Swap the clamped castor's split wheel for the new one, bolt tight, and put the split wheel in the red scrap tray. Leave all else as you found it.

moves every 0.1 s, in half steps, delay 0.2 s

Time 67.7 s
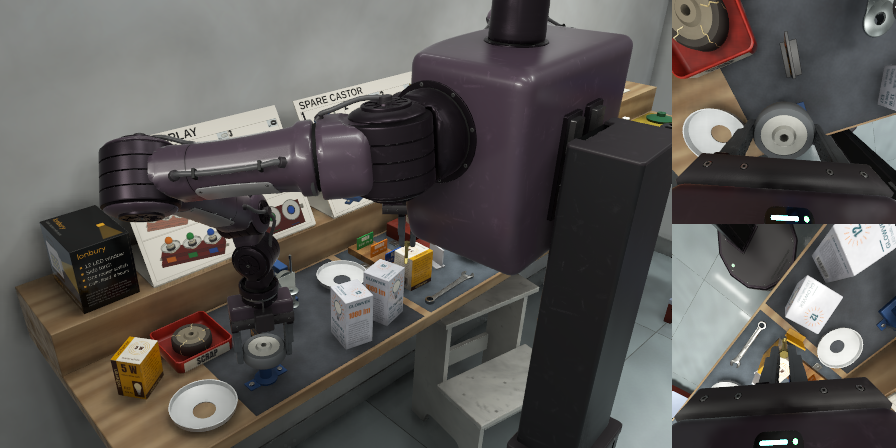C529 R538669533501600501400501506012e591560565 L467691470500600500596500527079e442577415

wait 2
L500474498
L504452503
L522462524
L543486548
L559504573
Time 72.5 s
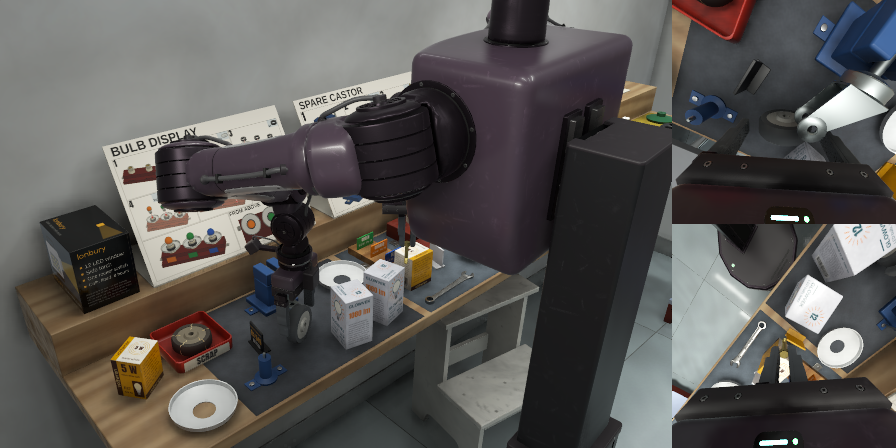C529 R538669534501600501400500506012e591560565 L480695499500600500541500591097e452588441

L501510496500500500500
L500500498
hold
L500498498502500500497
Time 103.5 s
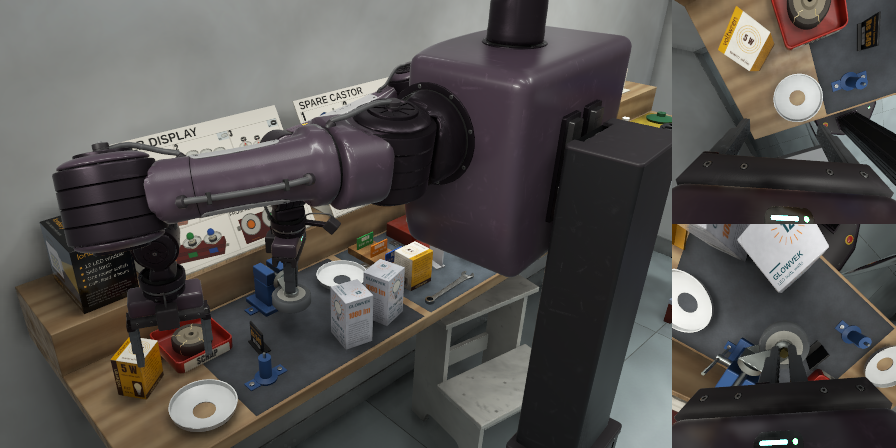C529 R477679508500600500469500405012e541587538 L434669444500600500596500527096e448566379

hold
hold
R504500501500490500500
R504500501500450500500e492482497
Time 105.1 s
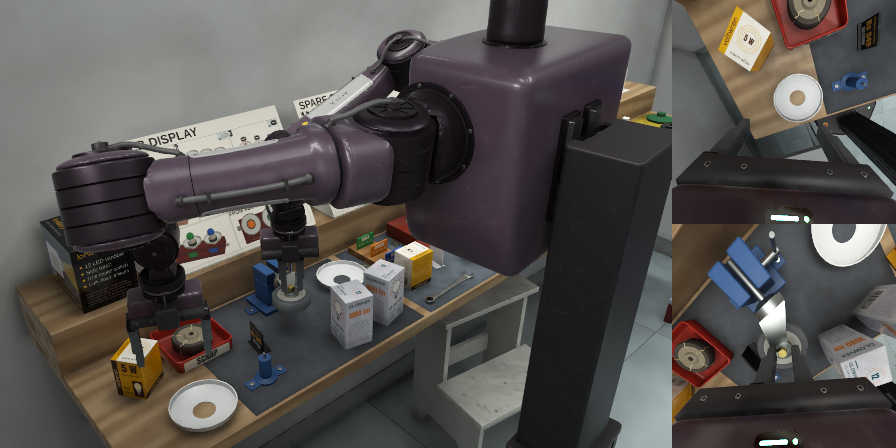C529 R478679507501600500595500530021e534568534 L434669444500600500596500527096e448566379

R504498501500386500500e495498493
R502498500500386502500e498502500
R502498500500386502500e500508502
R504500501500386500500e496506497
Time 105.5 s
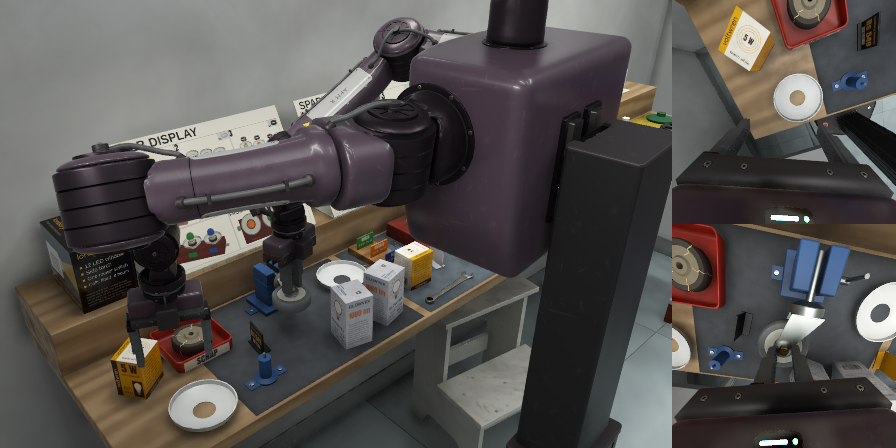C529 R478679508500600500528500596021e533565533 L434669444500600500596500527096e448566379

R504500501500386500500e496504497
R502498500500386500500e496504497
R504498499500384500500e498504498 Le495496507
R504496501500384500500e496500497
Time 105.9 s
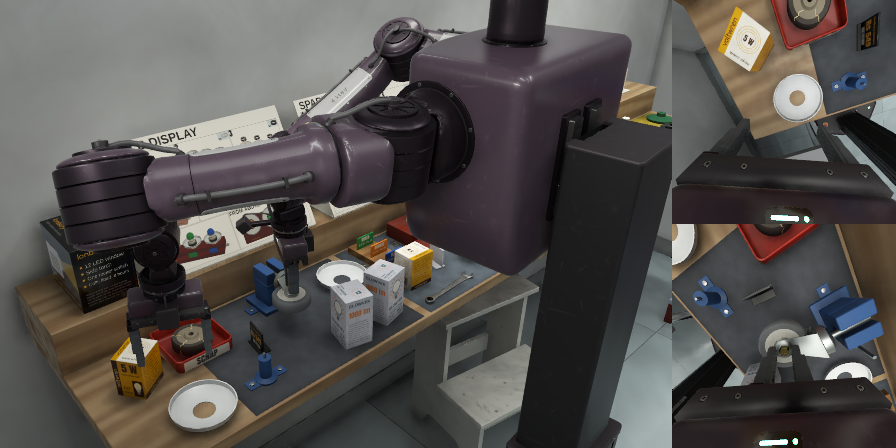C529 R478679508500600500454500589021e533565533 L434669444500600500596500527096e448567379

R504500501500386500500e495500495
R502500500500386502500e495496493
R502498498500394500479e493494493
R504498499500434500500
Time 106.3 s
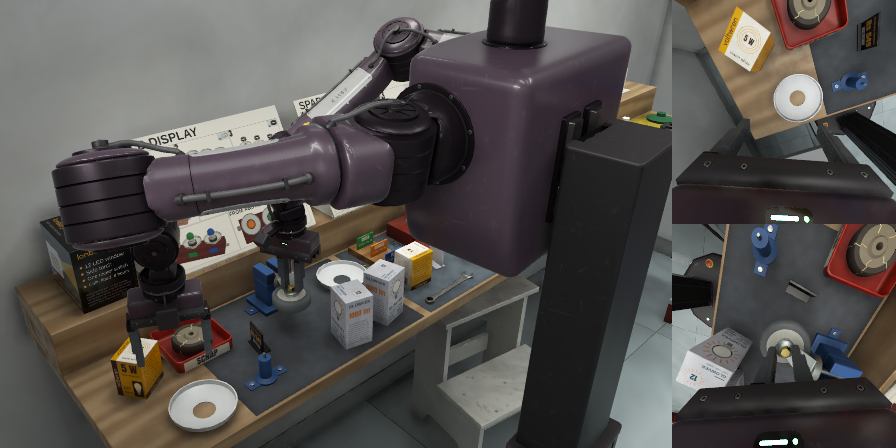C529 R478679508500600500401500511021e533564533 L434669444500600500596500527096e448565379

R504500501500476500500
hold
R508498501
hold
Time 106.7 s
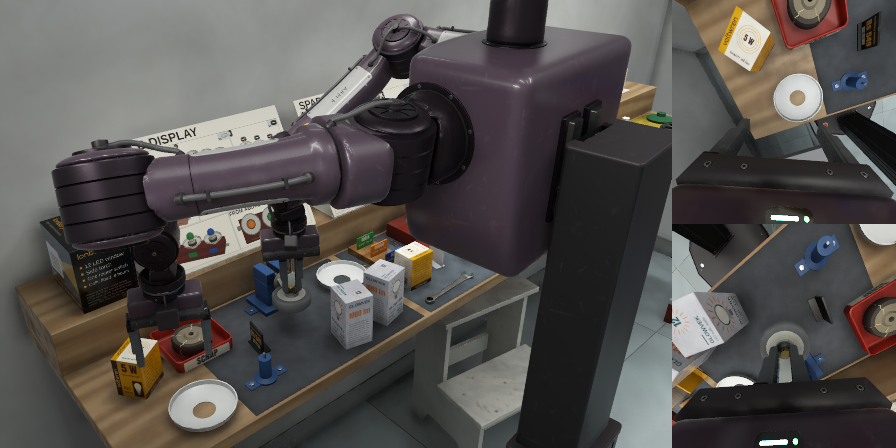C529 R477679508500600500402500481012e533563532 L434669444500600500596500527096e448566379

hold
hold
R506498501500550500500
R506498501500598500500
R506498501500614500500
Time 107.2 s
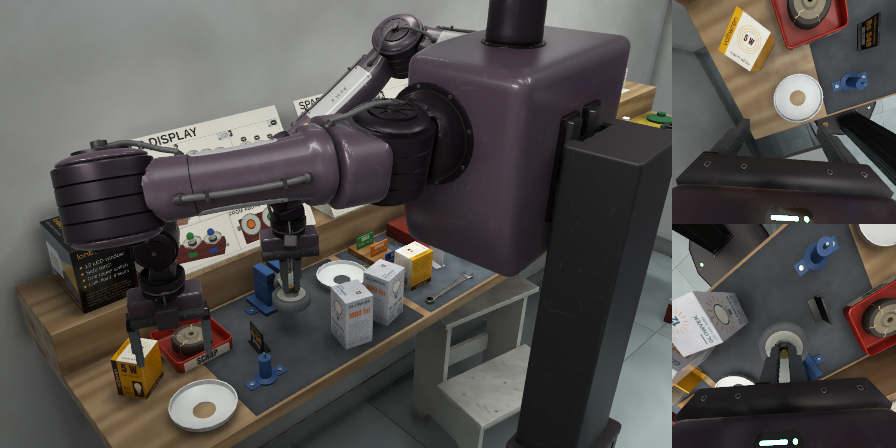C529 R477679507500600500401500485012e533565533 L434669444500600500596500527096e448566379

R506498501500616500500
R508498501498616500500
R508498501498616500500
R508498499500618498500
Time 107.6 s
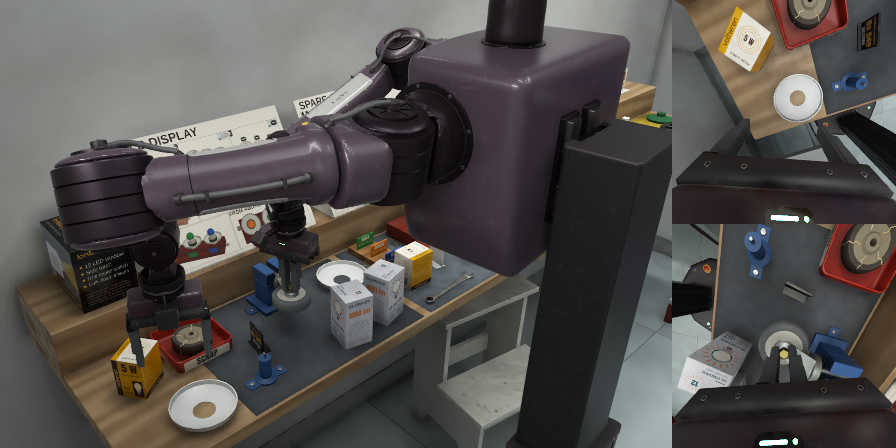C529 R477679508500600500424500565012e536573537 L434669444500600500596500527096e448566379

R508498499500618498500
R508498499498616500500
R508498499498616500500
R508498499498616498500
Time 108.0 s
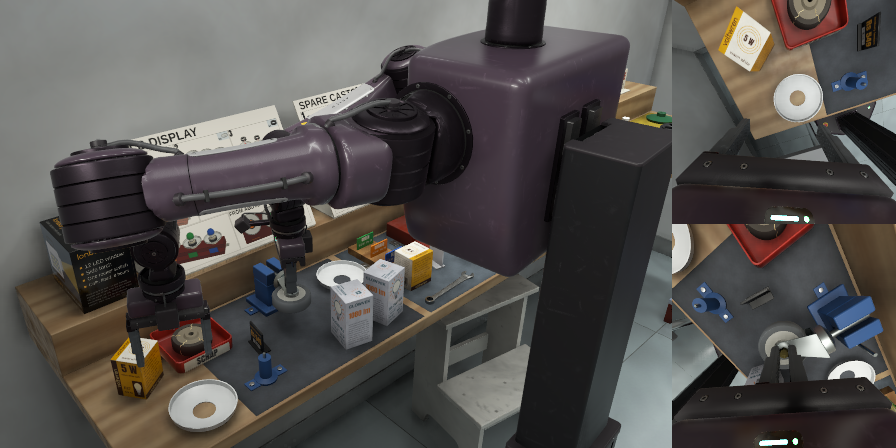C529 R477679508499600500512500599012e539581538 L434669444500600500596500527096e448566379

R508498499498616498500
R509498497498616500500e499510496
R509498497500616500500e495496495
R507498497498616498500e495502493
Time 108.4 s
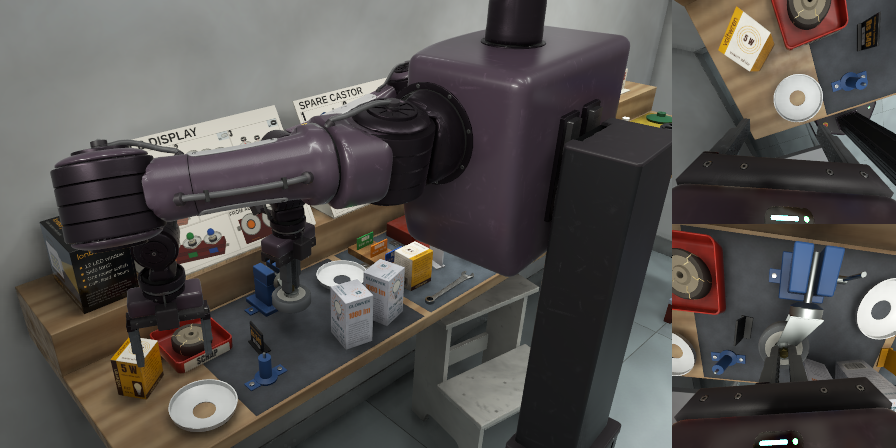C529 R477679508499600500584501555012e541586539 L434669444500600500596500527096e448566379

R507498497498618498500e495502493
R507498497500616500500e495504493
R507498497500614500500e499502496
R507498497498616500500e495498495
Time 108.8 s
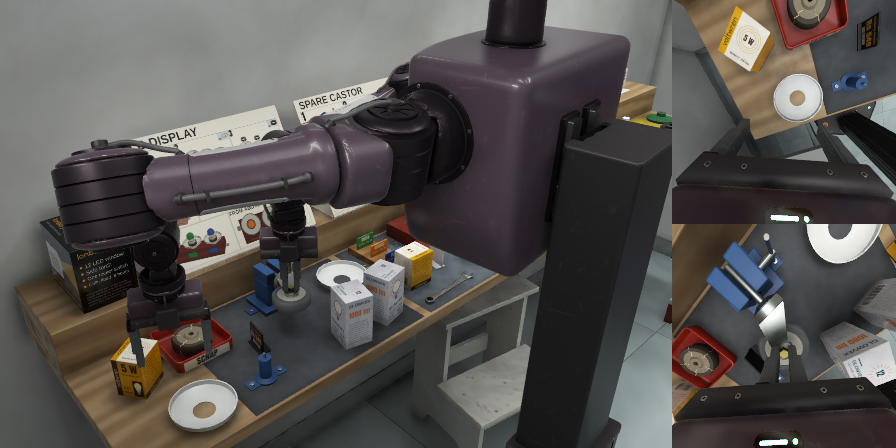C529 R477679508500600500596500471012e540586538 L434669444500600500596500527096e448566379

R507498497498616500500e497502495
R504498499498614500500e497502495
R504498499498616500500e497504495
R504498499498616500500e497504495
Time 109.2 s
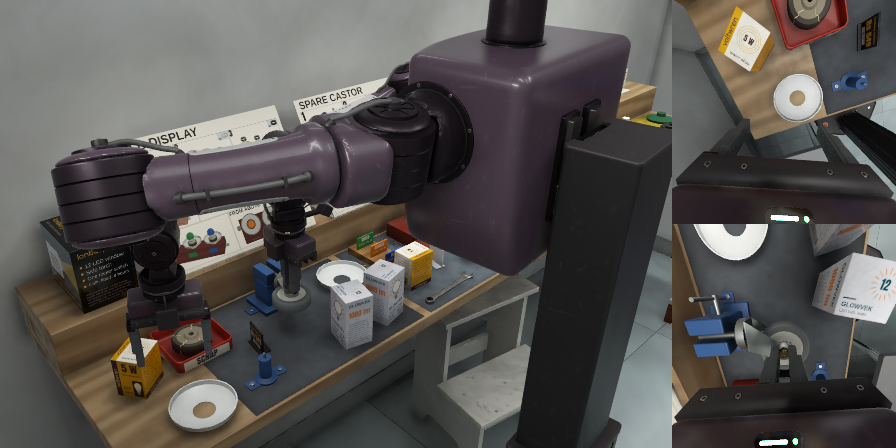C529 R477679508500600500549500413012e540586538 L434669444500600500596500527096e448565379

R504498499498606500510e496494497
R504498499500566500509
hold
hold
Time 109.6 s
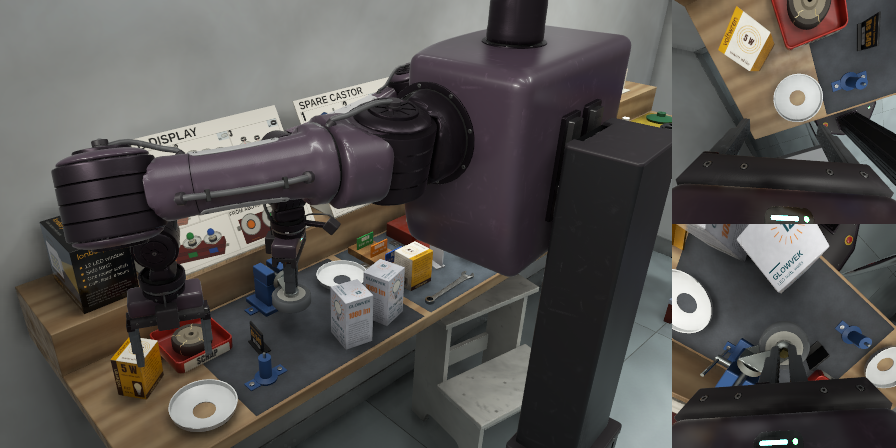C529 R477679508500600500471500404012e540586538 L434669444500600500596500527096e448566379

R504498501500492500500
R504498501500454500500
R504498501500412500500e489472496
R502498500500394502500
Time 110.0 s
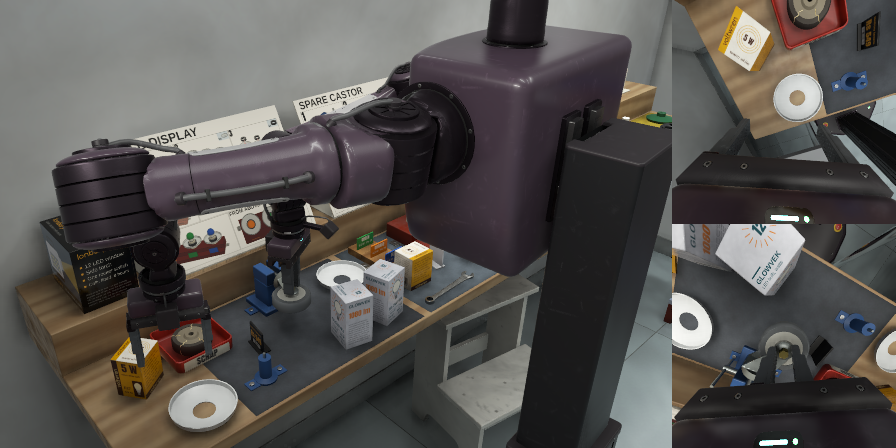C529 R478679508500600500474500403021e540585538 L434669444500600500596500527096e448566379

R502498500500390500500
R504498499500390500500e487468492
R504498499500390500500
R504498501500390500500
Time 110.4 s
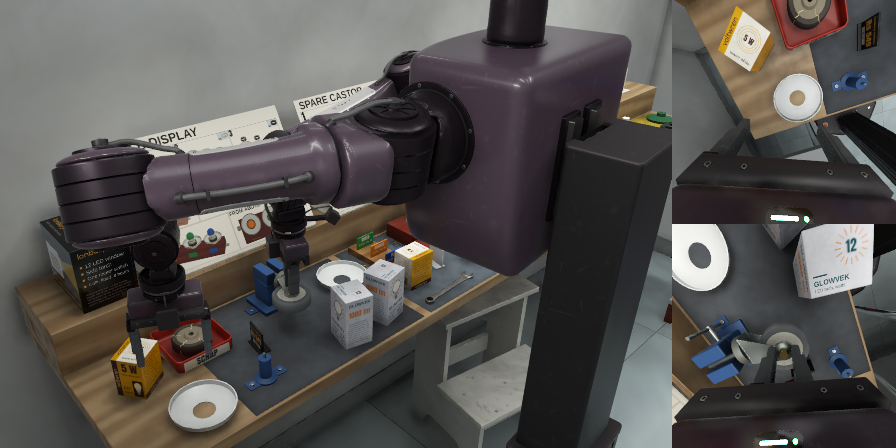C529 R478679508500600500551500414021e537578537 L434669444500600500596500527096e448565379

R502498500500390500500e486468485
R502498500500390500500
R504498501500392500500
R504498501500392502500e487464484
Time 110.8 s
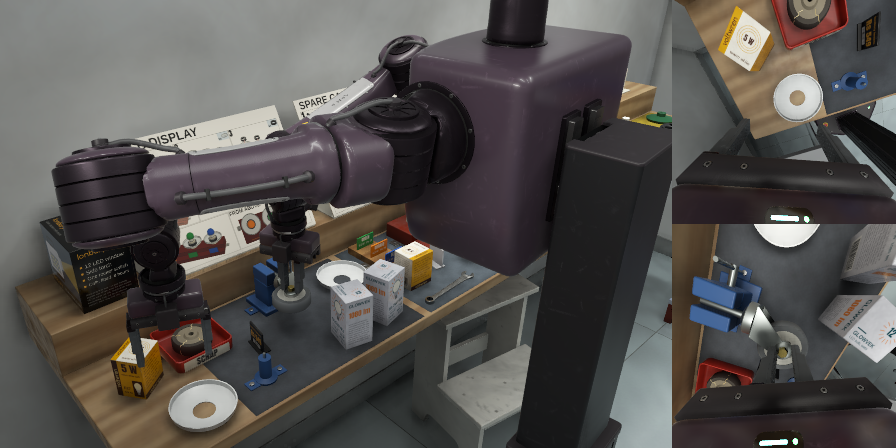C529 R478679508500600500600500491021e535570535 L434669444500600500596500527096e448565379

R504498501500390502500e491476484
R504498499500390500500e493494491
R504498501500390500500e498506500
R502498500500390500500e496504497
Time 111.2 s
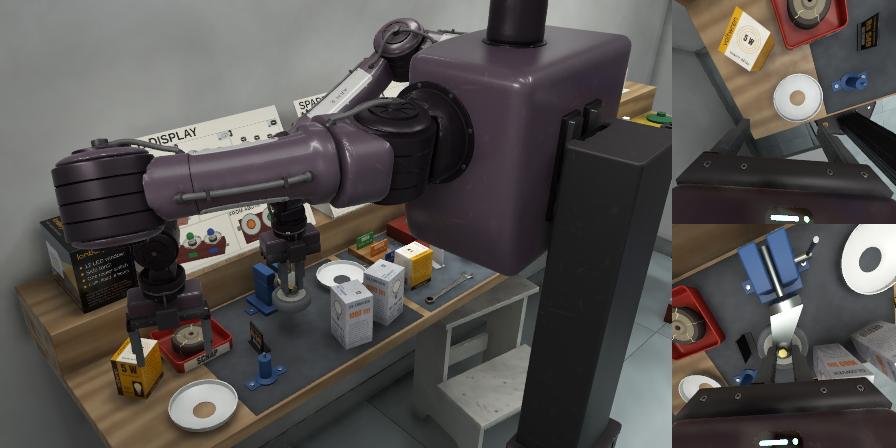C529 R478679508500600500580500560021e533565533 L434669444500600500596500527096e448565379

R502498500500392500500e496504497
R502498500500390500500e496504497
R504498501500390500500e496502497
R504498501500390502500e498498498
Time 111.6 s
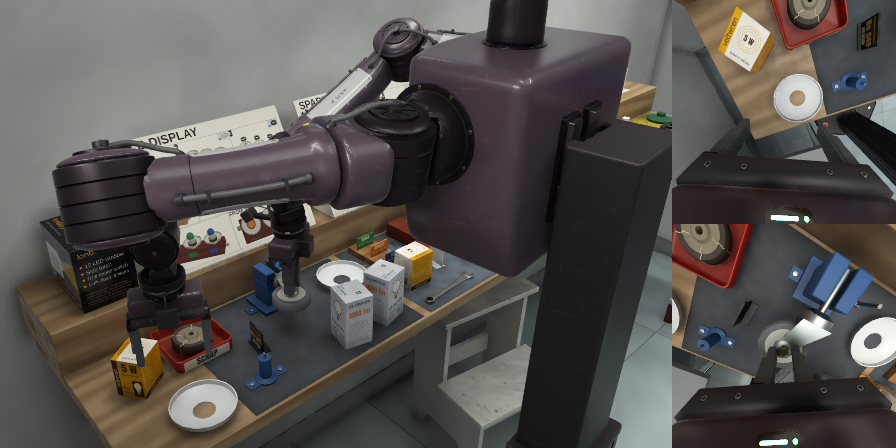C529 R478679508500600500499500600021e533565533 L434669444500600500596500527096e448566379

R504500501500398502479e500504500
R504500501500438500500
R504498499500478500500
R502498498500496500500
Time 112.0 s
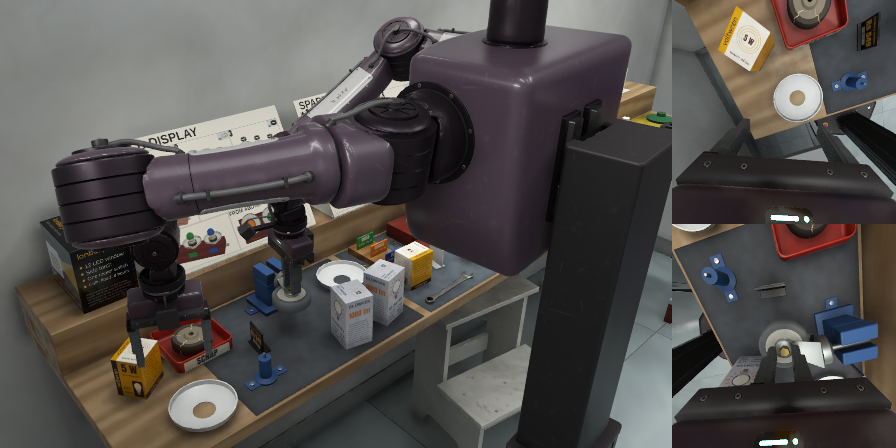C529 R478679508500600500438500578021e533565533 L434669444500600500596500527096e448566379

hold
hold
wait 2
R505498497498546500500
R505498497498594500500
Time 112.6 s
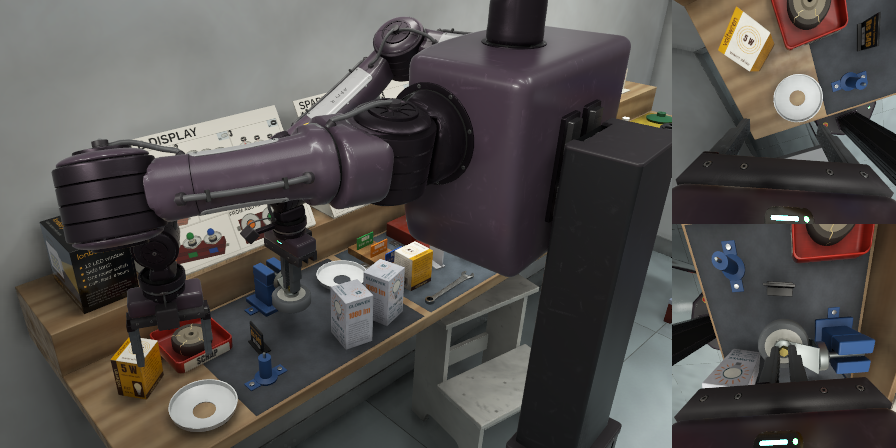C529 R477679508500600500434500575012e533565533 L434669444500600500596500527096e448566379

R505498497498610500500
R504498499498612500500
R502498498500612500500
R502498498500610500500
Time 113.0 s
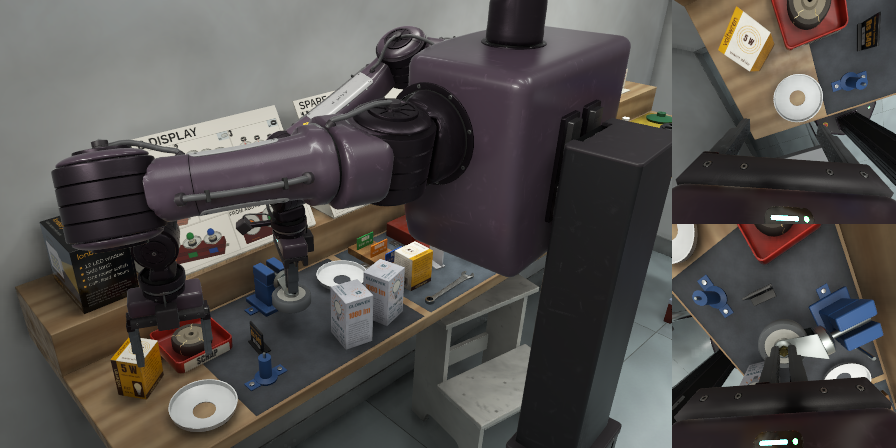C529 R478679508500600500505500600012e536572536 L434669444500600500596500527096e448566379

R502498500500610500500
R504498501500610500500
R504498501500610502500
R504498501500610500500
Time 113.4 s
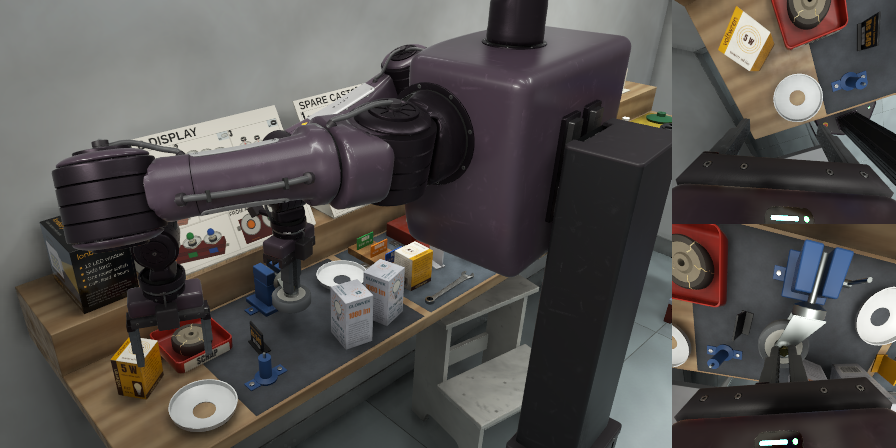C529 R478679507500600500571500571012e538580538 L434669444500600500596500527096e448566379

R504498501500610500500
R506498503500610500500e505518497
R506498503500610500500e499504496
R506498503500610500500e495498495
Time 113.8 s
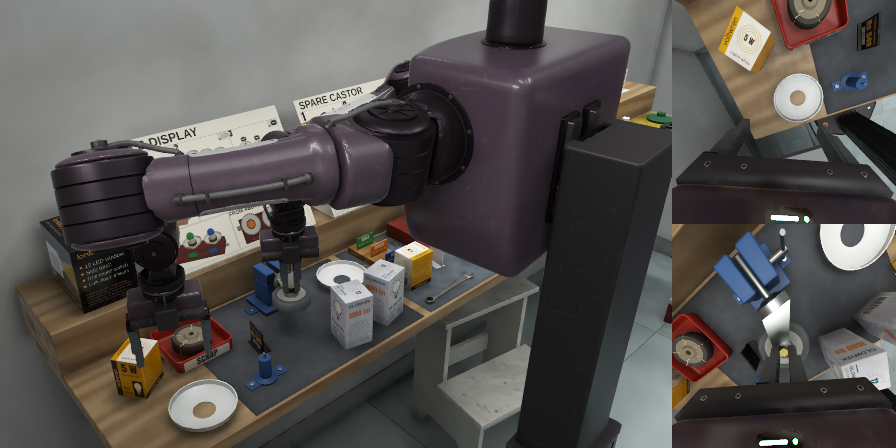C529 R477679507500600500599500484012e540586538 L434669444500600500596500527096e448566379

R508498501500610500500e497502495
R508498501500610500500e495500495
R508498501498610500500e496500497
R508498501498602498500e495498495
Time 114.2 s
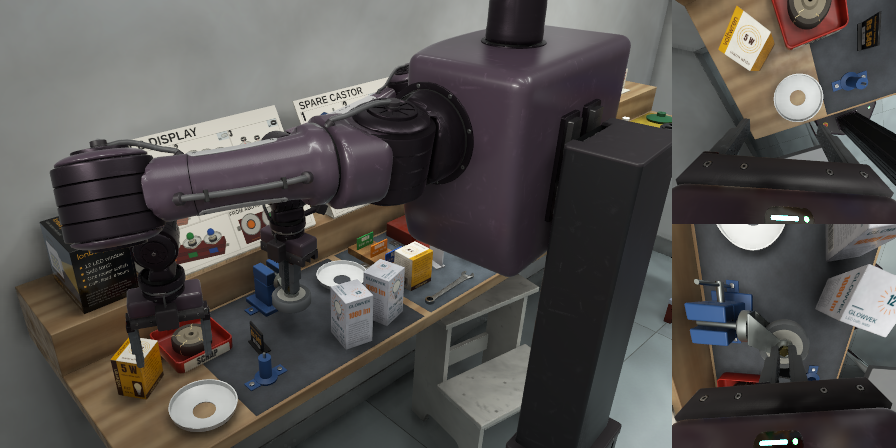C529 R477679507500600500562500422012e540586538 L434669444500600500596500527096e448565379

R510498500500562498500e495496495
R510498500500522498500
hold
hold
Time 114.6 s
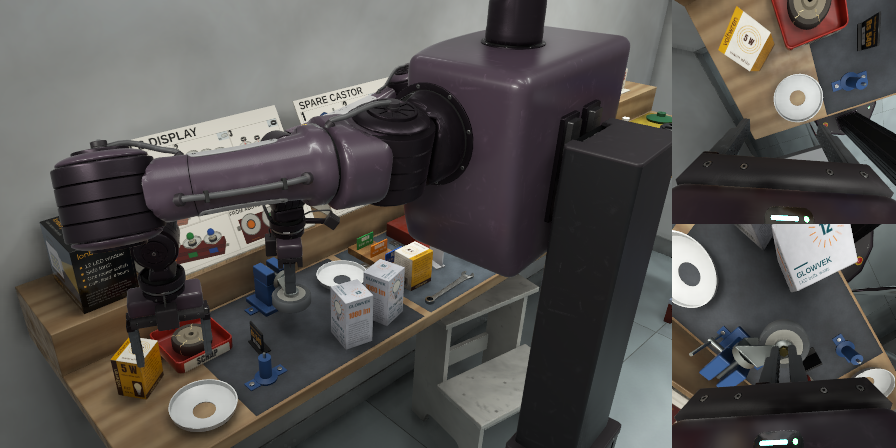C529 R477679508500600500508500400012e540586538 L434669444500600500596500527096e448566379

R504498499500500500500
hold
hold
hold
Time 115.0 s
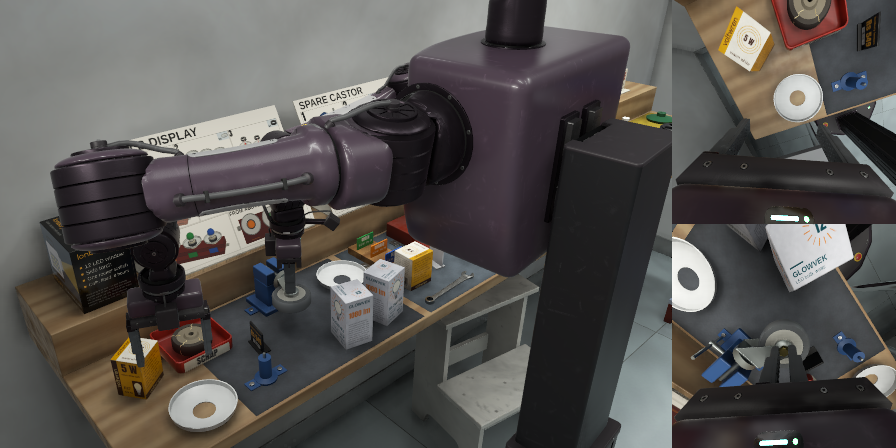C529 R477679508499600500507500400012e540586538 L434669444500600500596500527096e448566379

R502498500
hold
hold
hold
R504498501500500500518
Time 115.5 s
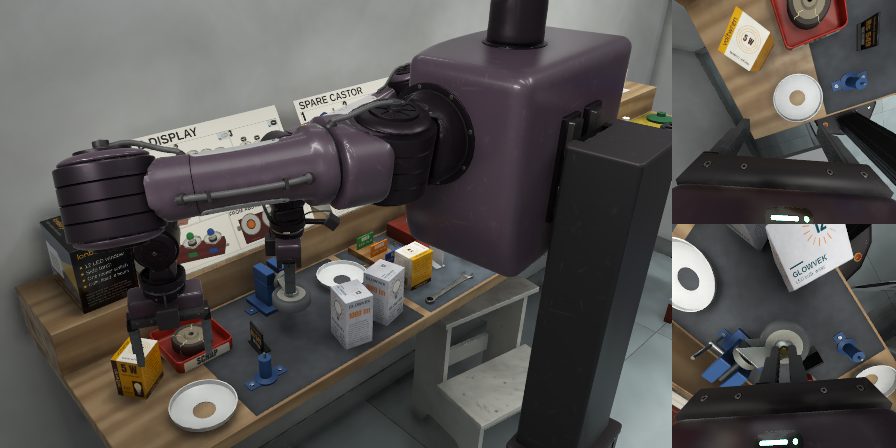C529 R477679508500600500507500400012e540586538 L434669444500600500596500527096e448566379

hold
hold
hold
hold
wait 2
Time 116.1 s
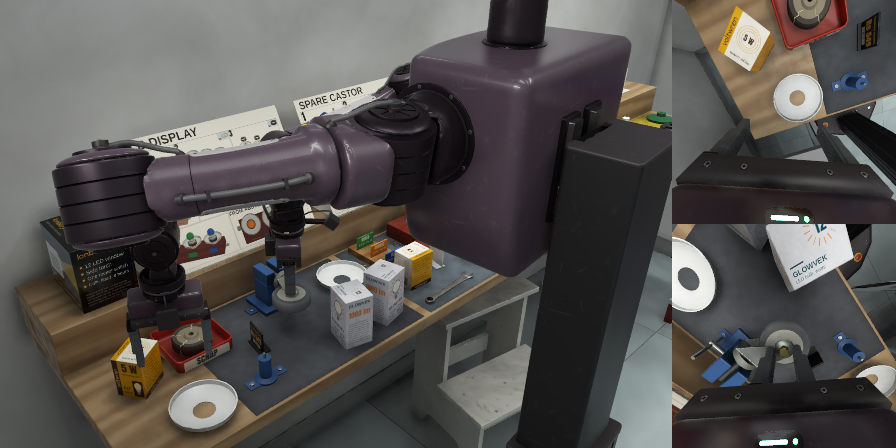C529 R477679508500600500507500400030e540586538 L434669444500600500596500527096e448566379

R504492499
R509480497e497482504
R532470503500494500500e512466524
R569466514500486500503e532454548
R599470525500480500500e558456565
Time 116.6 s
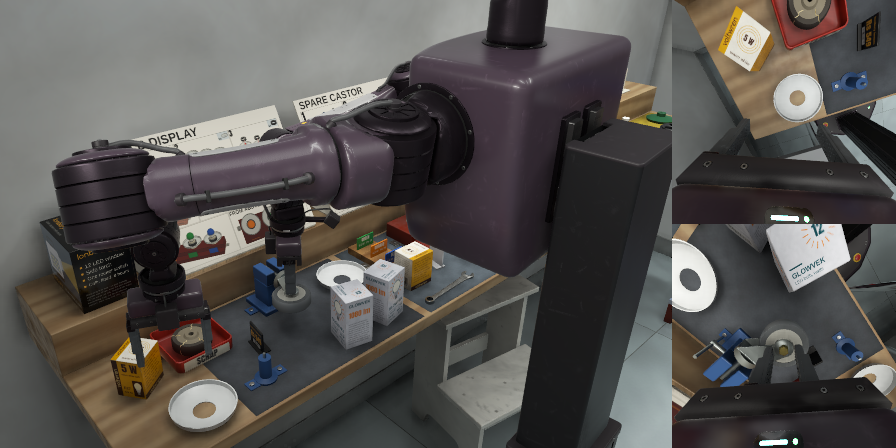C529 R479676508500600500509500400030e541582541 L434669444500600500596500527096e448566379

R613474538500478500500e576466568
R618480545500476498500e587476563
R616484546498476498500e596482557
R616490548498476498500e603480550
